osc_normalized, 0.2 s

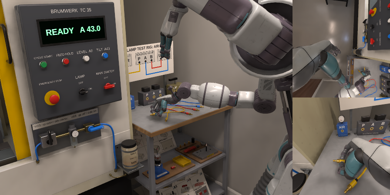R 662 -398 25, 38 48 -79, 77 -64 -1, 0, tips 24 42 133, 30 69 135, 9 55 79. L 427 -57 517, 24 -70 -68, -12 -71 69, 119, tips 21 14 152, 30 -130 154, 6 -130 154. Base. Camera 25 1103 645, 40 -87 -29, -91 -40 -5

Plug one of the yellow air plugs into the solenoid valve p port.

[0.035, -0.098, 0.072, -0.007, -0.004, -0.225, 1.00, 0.000, -0.007, 0.001, -0.005, 0.006, 0.002, 0.000, 0.007, -0.009, 0.000, 0.000, 0.000, 0.000, 0.000, 0.000, -1.00, 0.000, 0.000, 0.000, 0.000, 0.000, 0.000, 0.000, 0.000, 0.000, 0.000, 0.000, 0.000]
